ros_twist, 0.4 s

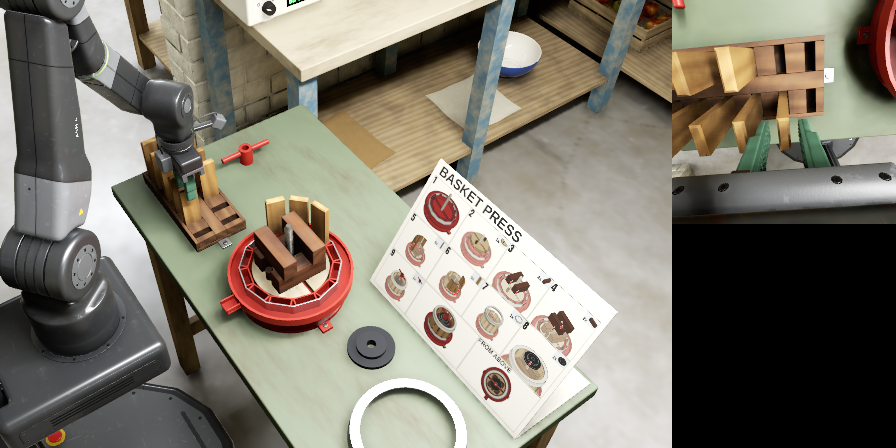R 365 166 126, 0 0 -100, 0 -100 0, 30. Base. Camera -5 -865 1210, 39 54 -75, 82 -58 1

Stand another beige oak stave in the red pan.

twist: {linear: {x: 0.001, y: 0.001, z: 0.009}, angular: {x: 0.00, y: 0.00, z: 0.00}}
gripper: {position: 0.000}
cmd_vel: {linear: {x: 0.000, y: 0.000}, angular: {z: 0.000}}
